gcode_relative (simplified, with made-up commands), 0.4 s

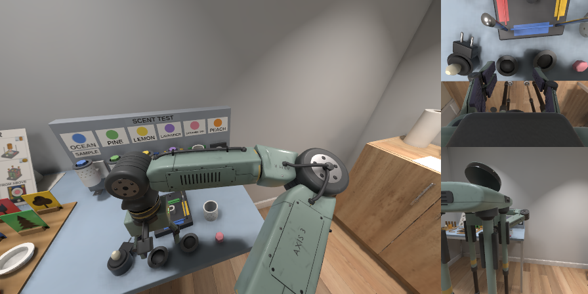R 500 62 67, 1 -1 -100, -1 -100 1, 72. Base. Camera 242 -28 499, 82 -27 -51, -31 -95 0

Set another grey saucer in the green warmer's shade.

G91 G1 X-5.9 Y13.9 Z-11.3 A0.1 B0.2 C0.0 S72.0
